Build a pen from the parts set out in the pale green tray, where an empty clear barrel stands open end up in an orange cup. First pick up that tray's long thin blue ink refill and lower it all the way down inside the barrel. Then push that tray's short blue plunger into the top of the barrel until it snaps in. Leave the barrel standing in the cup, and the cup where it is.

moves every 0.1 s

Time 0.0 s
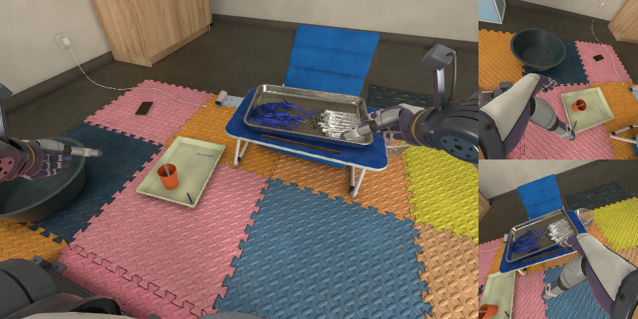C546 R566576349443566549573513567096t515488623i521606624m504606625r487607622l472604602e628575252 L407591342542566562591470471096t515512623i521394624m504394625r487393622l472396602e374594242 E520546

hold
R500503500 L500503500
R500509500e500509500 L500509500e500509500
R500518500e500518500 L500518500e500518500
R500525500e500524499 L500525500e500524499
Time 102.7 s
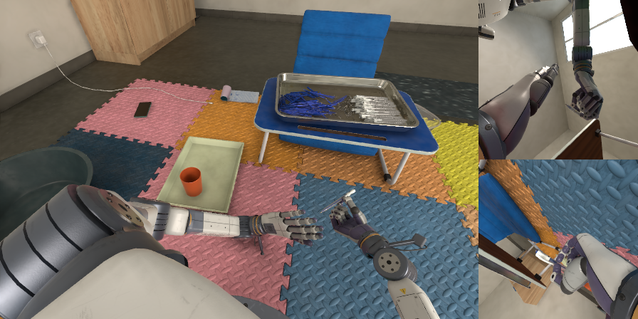C546 R578641348467467588502593536000t519536606i519554608m506545562r490543556l478542551e587625215 L553646334591479535487568573030t555396574i527356597m504346602r482355597l460377585e445621319 E542546

hold
hold
R500502500 L500502500
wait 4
L500502500
hold
hold
L500500500
L500496500
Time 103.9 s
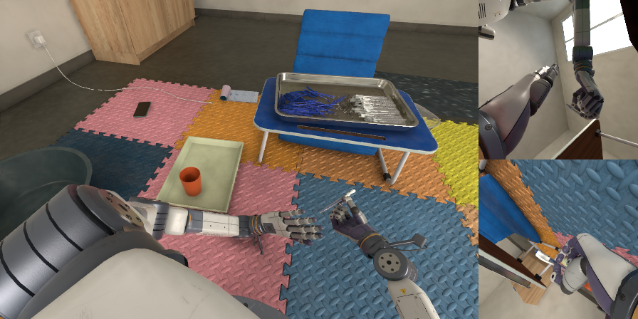C546 R578641348467467588502593536000t519536606i519554608m506545562r490543556l478542551e587625214 L552646334591479535487568572030t555396574i527356597m504346602r482355597l460377585e444621319 E542546

L500493500
L500491500
hold
R500501500
hold
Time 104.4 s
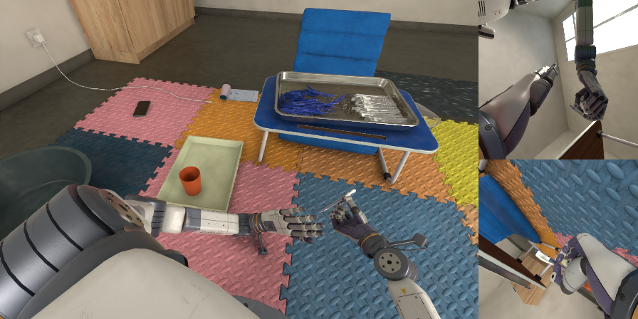C545 R576641349467467588502593536000t519536606i519554608m506545562r490543556l478542551e585625215 L550644335591479536487568572030t555396574i527356597m504346602r482355597l460377585e440621320 E542546

hold
R500492500 L500492500
R500482500 L500483500
R500474500 L501477499499498501500
R500473500t499506497 L503475498499496501500
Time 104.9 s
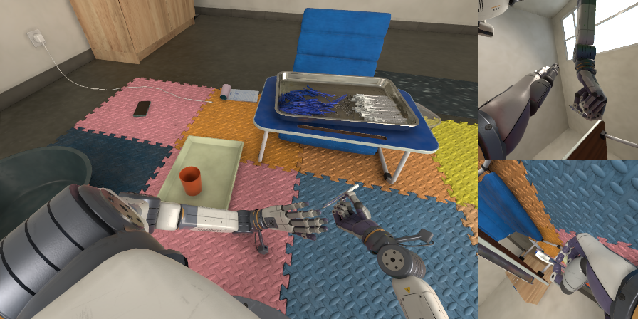C545 R576636349467467588502593536000t519536606i519554608m506545562r490543556l478542551e586625215 L551639335591480537486568572030t555396574i527356597m504346602r482355597l460377585e437619321 E542546

R500473500 L503475497499496501500
R500475500 L503478497499496501500
R500479500 L503483498499497501500
R500484500 L502487498499497500500
R500491500 L501492499
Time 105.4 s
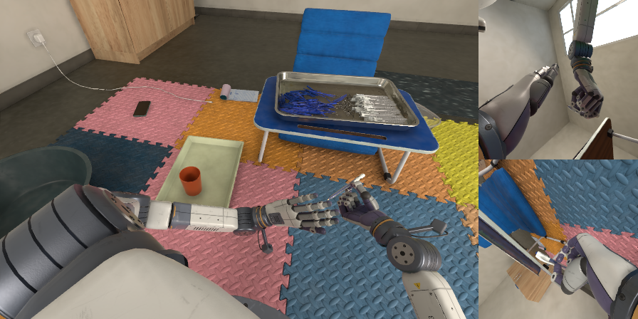C545 R576623349467467588502593536000t518536606i519554608m506545562r490543556l478542551e587624215 L552628334588482543480569569030t555396574i527356597m504346602r482355597l460377585e432617321 E542546

Ri501494497
Rt500507497
Rt500507496
Rt501507496
Ri502493495
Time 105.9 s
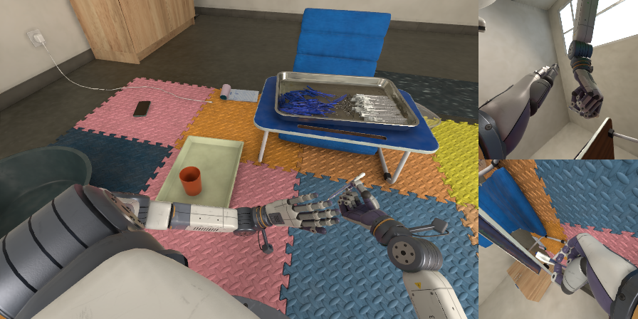C545 R576623349467467588502593536000t518536606i519555609m506545562r490543556l478542551e587624215 L552627334588482543480569569030t555396574i527356597m504346602r482355597l460377585e431617321 E542546

hold
R499500500i501492495
Rt500508496
Ri501492495
hold
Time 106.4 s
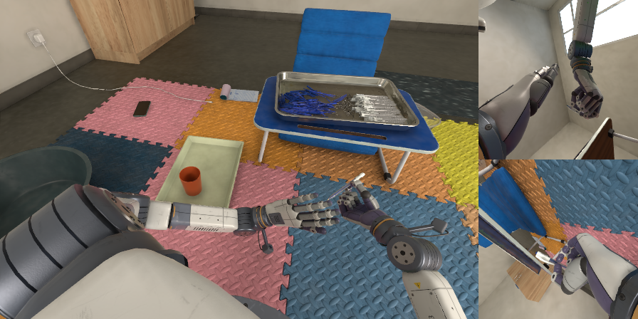C545 R576623349467467588502593536000t518536606i519554608m506545562r490543556l478542551e587624215 L552627334588482543480569569030t555396574i527356597m504346602r482355597l460377585e431617321 E542546

hold
Ri502491495 Lt503501501i500502502m500501501
Lt519519511i499510510m501507506r500509509l500501500
Lt521547530i498518517m501520516r502548523l502521515
Lt499575543i498526520m502536520r505590505l511563513
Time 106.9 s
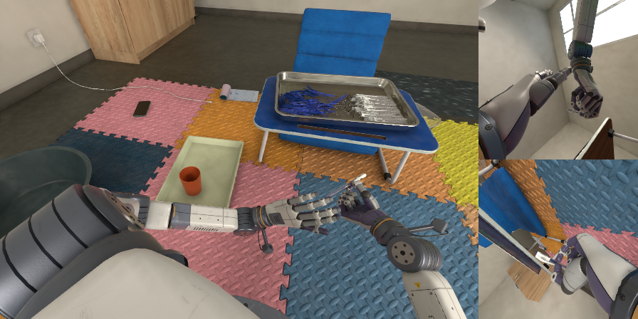C545 R576623349467467588502593536000t517536606i520554609m506545562r490543556l478542551e587624216 L552627334588482543480569569046t577426594i525370610m505361614r484388618l462391597e431617321 E542546

Lt456589539i498526517m501536516r507588464l517578484
Lt442569520i499520510m501524507r506551450l513555461
Lt460539504m500511502l510519466
Lt484518497l505502486
Lt492507498m500502500r500500494l502500494
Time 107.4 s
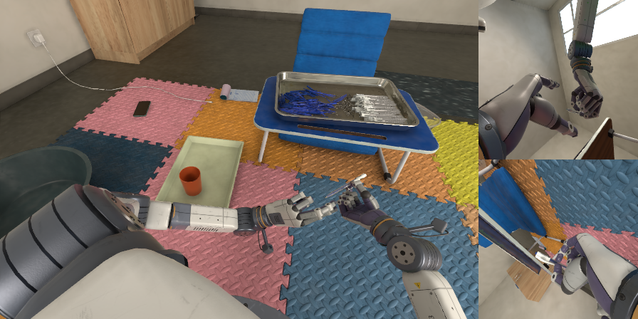C545 R576623349467467588502593536000t517536606i520554609m506545562r490543556l478542551e587624215 L552627334588482543480569569096t521511624i524399626m506393625r490460570l479461564e431617321 E542546

Rt502509495i501491494 L501500501t494487500i500509500m500513500l501500495
L502500501t495488501l500500497
L504500502t498488500i500508499m500512500
L505501502501500499500t499490500i500508499m500512500
Rt501510495i499490493 L505501502t500489500i500511500m500512500
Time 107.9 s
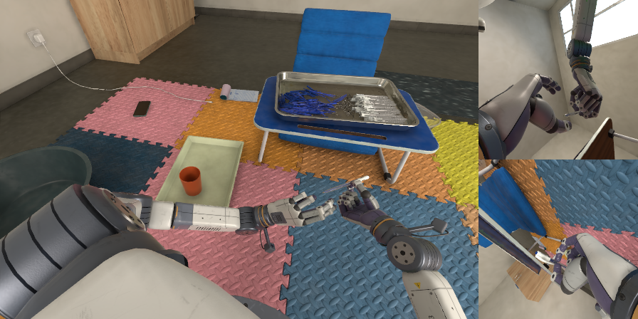C545 R576623349467467588502593536000t518536606i522554608m506545562r490543556l478542551e587624216 L554628335588481543481569570066t515493625i524412625m506412625r490460566l479461560e433618321 E542546

L505501502501499499500t500488500i500512500m500512500
L505500502t500490500i500512500m500512500
L506500503500500498500t500491500i500512500m500512500
L506500503t500491500i500512500m500512500
Rt502511494 L506500503501500499500t500490500i500505500m500505500
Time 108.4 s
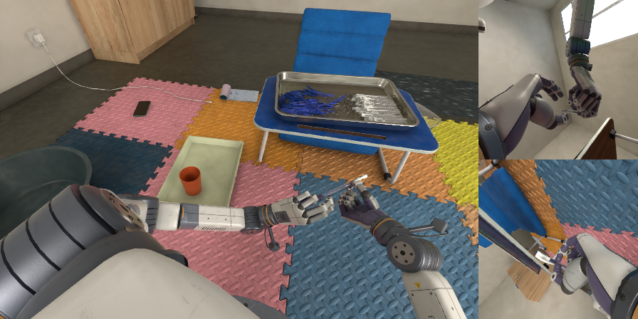C545 R576623349467467588502593536000t518536606i521554608m506545562r490543556l478542551e587624215 L557628336587479544482569570032t515478625i524431626m506431626r490460566l479461560e437619321 E542546

Ri501489492 L506500503t500496500i500506500m500505500
L506500504t500495500m500504500
L506499503t500497499i500503499m500503499l500500499
L505499503t501492498i500504499m500504499r500500497l500500498
L505499503t500499500i500499500m501500500r499500500l500499500
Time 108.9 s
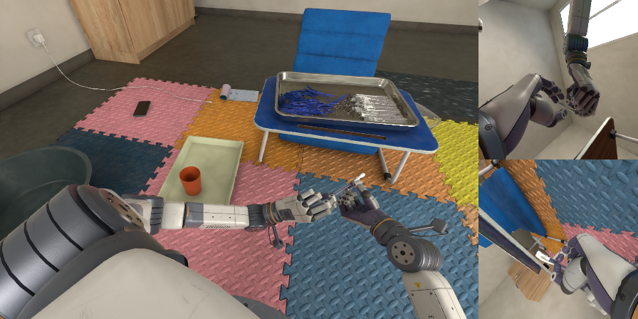C545 R576623349467467588502593536000t518536606i519554608m506545562r490543556l478542551e587624216 L560627338587478544482569571018t515469624i524437625m506436625r490460564l479461559e439620321 E542546

L505499503i500499501r500500501l500500501
L504499502
L504499502
L504499502m499500500
L503499502
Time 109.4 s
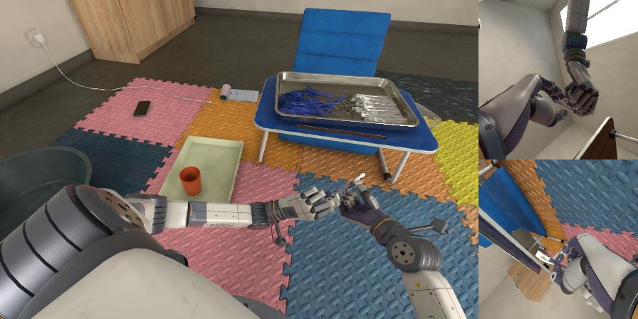C545 R576623349467467588502593536000t518536606i519554608m506545562r490543556l478542551e587624216 L562627339587478544482569571021t515471625i524435626m506435625r490460566l478461560e441620322 E542546

L503500502
L503500502
L503499501
L502499501
hold
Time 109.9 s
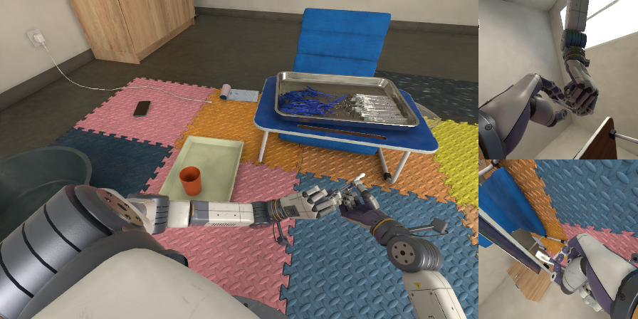C545 R576623349467467588502593536000t518536606i519554608m506545562r490543556l478542551e587624216 L563626340587478544482569571021t515471625i524435626m506435625r490460566l478461560e443620322 E542546

L501500501
hold
hold
hold
Lt500494500i500506500m500505500
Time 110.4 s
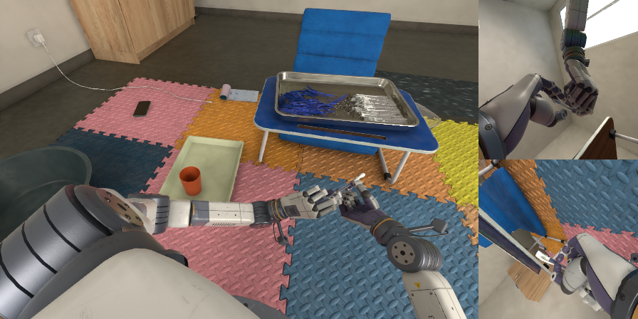C545 R576623349467467588502593536000t518536606i519554608m506545562r490543556l478542551e587624215 L563626340587478544482569571021t515471625i524435626m506435625r490460566l478461560e443620322 E542546

hold
Lt500494500i500507500m500505500
Lt500495500i500507500m500505500
Lt500495500i500507500m500505500
Lt500495500i500507499m500505500
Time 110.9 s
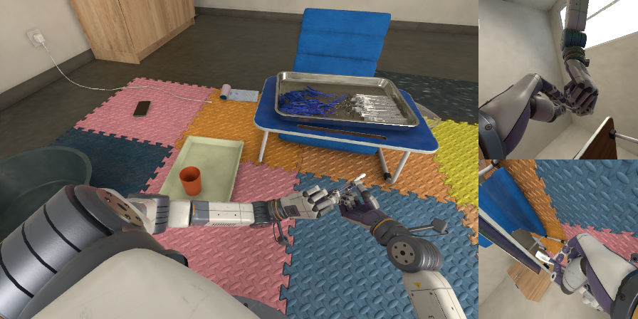C545 R576623349467467588502593536000t518536606i519554608m506545562r490543556l478542551e587624216 L563626340587478544482569571004t515463625i524445626m506443626r490460566l478461560e443620322 E542546

Lt500494500m500499500
Lt500497499m500501499
Lt501494497i499504498m500504497r500500498l501500498
Lm500506497r500500497
Lt501496498i499503499m500505498r500500497l501500497
R500499500 Lt501495499r500500497
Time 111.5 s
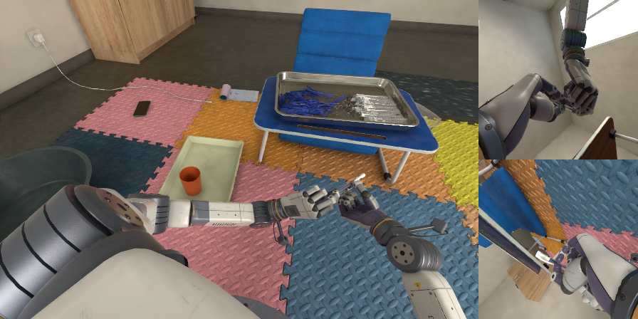C545 R575623349467467588502593536000t518536606i519554608m506545562r490543556l478542551e587624215 L563626340587478544482569571000t515460624i524450625m506444625r490460564l479461558e443620322 E542546

Lm500504499r500500497l500500497
Lr500500497
hold
Rt501509495i502491495 Lt501494498i499503499r500499498l500499498
Rt500503498i501497498 Lm500505498
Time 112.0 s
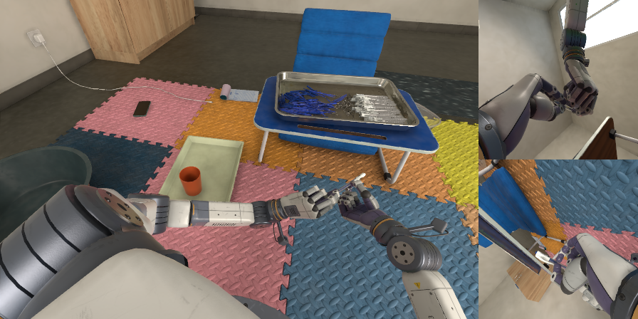C545 R575623349467467588502593536000t518536606i520554608m506545562r490543556l478542551e587624216 L563626340587478544482569571000t515460624i524450625m506444625r490459559l479460554e443620322 E542546

Rt500499500i500501500 L501500501
Rt500497501i499503500 L502500501t501493498i499503499r499499499l500499499
Rt500495501i499505500 L503499501
Rt499490501i498513500m500499505r500498504l501498503 L503499502r500499499l500499499
R500501499t499493500m500498507r500499503l500499503 L503499502i499504499r500499499
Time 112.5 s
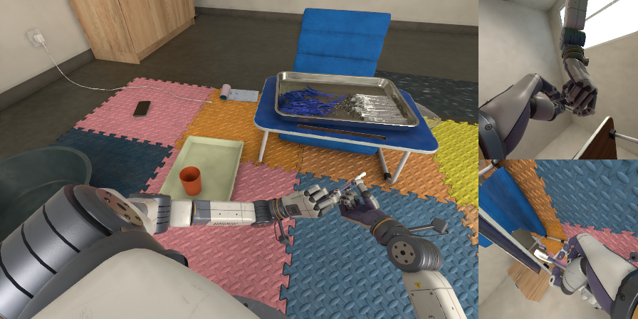C545 R576623349467467588502593536011t518528607i518564608m506544565r490542558l478541553e587624216 L564626341587478544482569571000t515459624i524449626m506444625r490458558l478459552e444620322 E542546

R502503493i499507500m500499508r500498507l500499504
R505505486m500500506r500500504
R507507481m500500505r500500504l501498504
R509508478r500500502
R508508479r500500502l501499503
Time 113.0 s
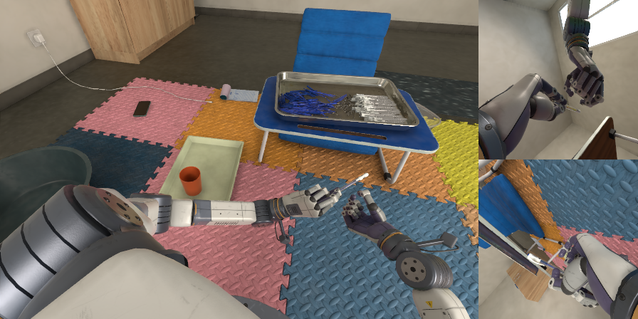C545 R579626340467467589502593535014t517526607i517568608m506543574r490541564l479539558e589625208 L565626341587478544482569571000t515460624i524450626m506445625r490458557l478459552e444620323 E542546

R507507482r500500502
R504505489r500499501
Rr500499501l500500501
hold
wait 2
R500499500
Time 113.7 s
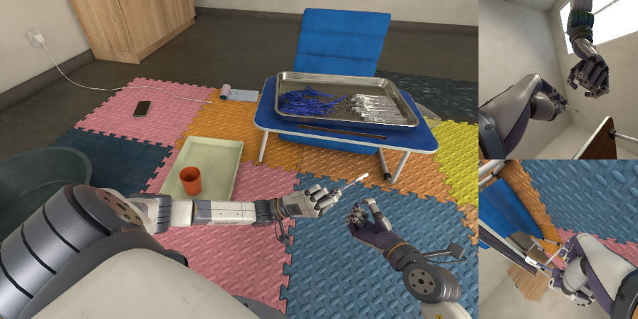C545 R580627337467467588502593536014t517526607i517568608m506543574r490540566l479539560e590624203 L565626341587478544482569571000t515460624i524450626m506445625r490458557l478459552e444620323 E542546

hold
hold
hold
L492499503495496498500e492501496
L483498505490492497500
L476498507486489497500
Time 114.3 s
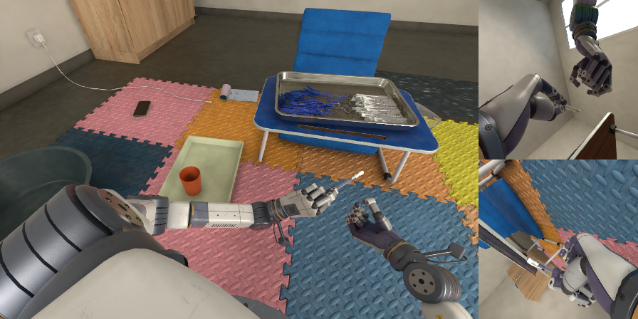C545 R580627337467467588502593536014t517526607i517568608m506543574r490540566l479539560e590624203 L561626342585480549480573565000t515460624i524450626m506445625r490458557l478459552e441621321 E542546

L474496509485487496500
L473496509484486495500t500491497i499502499r500499499l500500499
L473496509484486496500
L473496509484486496500l500499499
L473496509485486496500i499503499m499505498r500500499
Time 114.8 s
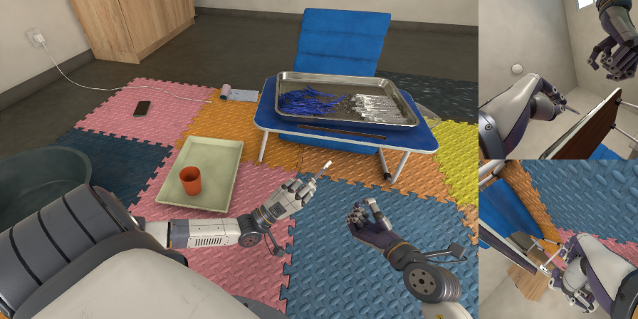C545 R580627337467467588502593536014t517526607i517568608m506543574r490540566l479539560e590624203 L547624348569492572473589536000t515459624i524450626m506444625r490457557l478458551e430625307 E542546

L473496509485486495500
L473496509484486495500e487505472
L473495510484487496500i498505498e488504471
L473495510484487496500e491504469
L473495510484486496500e494505466
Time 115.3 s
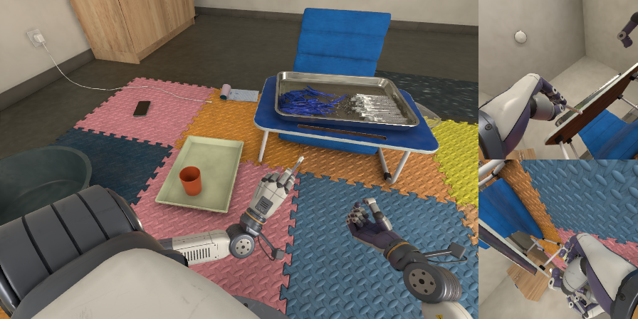C545 R580627337467467588502593536014t517526607i517568608m506543574r490540566l479539560e590624203 L533623353551510586475597504000t515458624i524450625m505445625r490457556l478458551e423627292 E542546

L474496510484486496500
L473495511484486495500
L473495511485486495500
L473495511485486496500
L474495510484487496500
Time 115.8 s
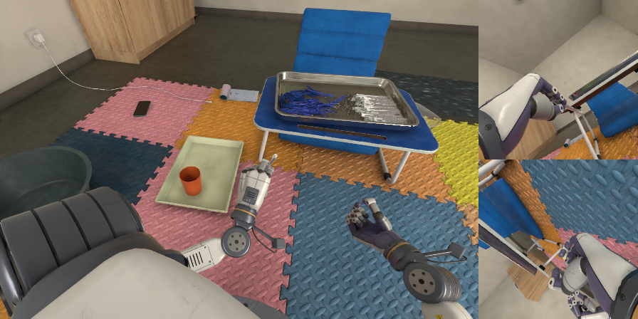C545 R580627337467467588502593536014t517526607i517568608m506543574r490540566l479539560e590624203 L518621359531532590486595471000t515458624i524450625m505445625r490457556l478458551e423630275 E542546

L474495511484487496500e512505474
L473495512484486496500e514505480
L473495512484486496500e515505486
L472495512484486496500e511504497
L472495512484486496500e506503509
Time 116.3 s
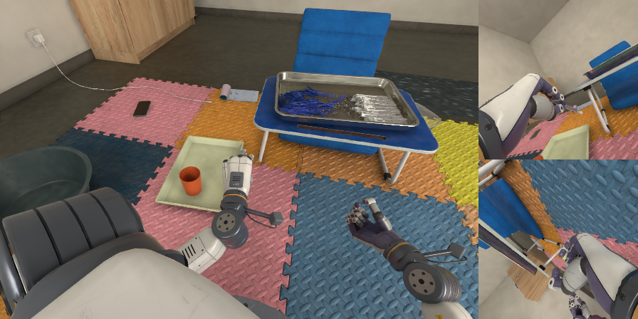C545 R580627337467467588502593536014t517526607i517568608m506543574r490540566l479539560e590624203 L505620364515553584500584447000t515458624i524450625m505445625r490457556l478458551e429632266 E542546

L472495513484486496500e507504515
L472496513484487496500e512505514
L472495513484487496500
L471495513484486496500
L470496513484486496500
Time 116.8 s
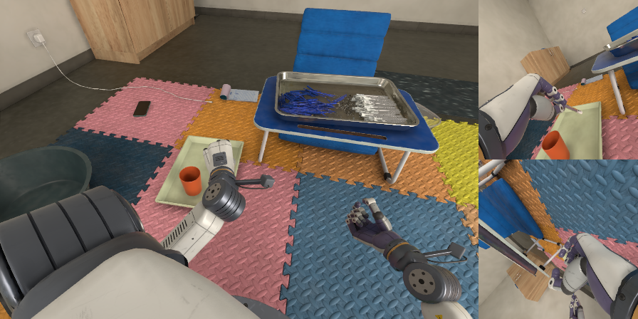C545 R580627337467467588502593536014t517526607i517568608m506543574r490540566l479539560e590624203 L488618371501576565523563426000t515458624i524450625m505445625r490457556l478458551e435634273 E542546

L470496514484486496500
L469495514484486496500
L469495515484486497500
L469496515484487497500e528501532
L468496515484487496500e528498533
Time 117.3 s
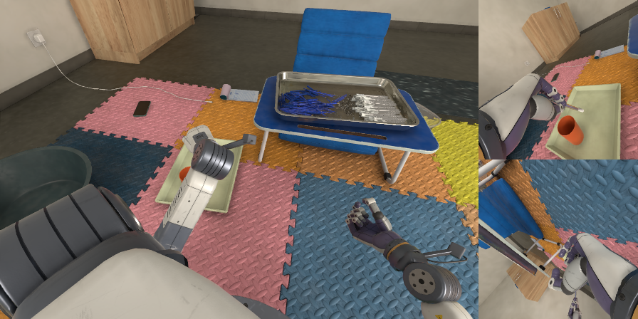C545 R580627337467467588502593536014t517526607i517568608m506543574r490540566l479539560e590624203 L472617377494591541545539420000t516457624i523453624m505445625r490457556l478458551e447636287 E542546

L468496514484486496500e525495536
L468495515484486496500e528492537
L469497514484487496500e533490535
L474503512485488497500e526490530
L480510510487489497500e521491522
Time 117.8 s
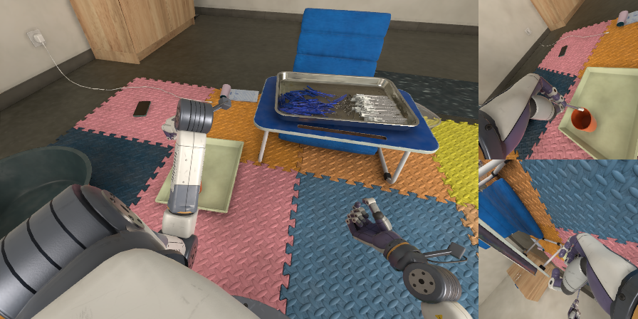C545 R580627337467467588502593536014t517526607i517568608m506543574r490540566l479539560e590624203 L458616383495599515564514424000t516457624i522454624m505445625r490457556l478458551e461632305 E542546

L489516506490491498500e520495510
L496518503492493499500e516498502
L499513501496496500500
hold
hold
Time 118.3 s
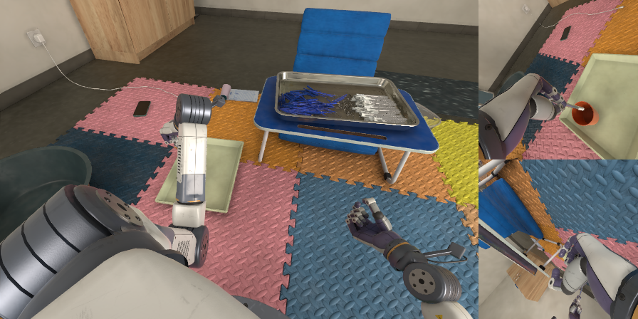C545 R580627337467467588502593536014t517526607i517568608m506543574r490540566l479539560e590624203 L454623384497600500573502431000t516457624i522454624m505445625r490457556l478458551e467631307 E542546

hold
L501505500497497503500
L501511501494495506500
L500521502493495505500
L497529502494496502500
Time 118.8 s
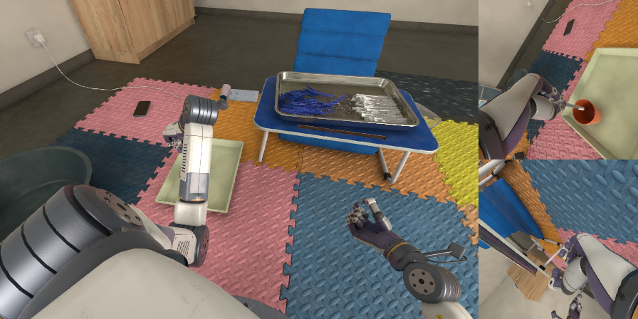C545 R580627337467467588502593536014t517526607i517568608m506543574r490540566l479539560e590624203 L454627384492599493576502435000t516456623i522454624m505445625r490457556l478458551e467631307 E542546

L494534502496497499500
L492534503497499496500
L490532503497500493500
L489530503497500491500
L490526503498500491500
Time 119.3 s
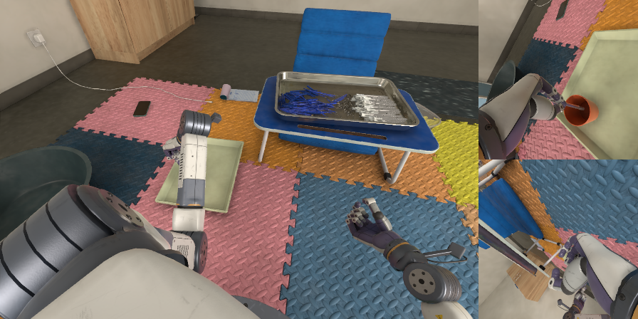C545 R580627337467467588502593536014t517526607i517568608m506543574r490540566l479539560e590624203 L450643385500599486577491437000t516456623i522454624m505445625r490457556l478458551e467632303 E542546

L491521503498500492500
L493515503499500494500
L495511502499500495500
L497506501t500496498m501504498
Ll501501501
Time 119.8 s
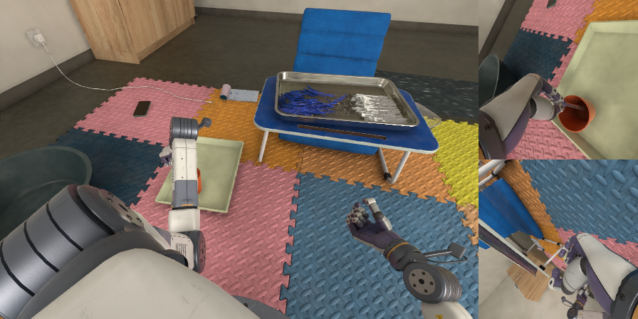C545 R580627337467467588502593536014t517526607i517568608m506543574r490540566l479539560e590624203 L447651386510598484576482438000t516456623i522454624m505445625r490457556l478458551e466633303 E542546

Lr500500501
hold
Li500499500
hold
Lm499505498
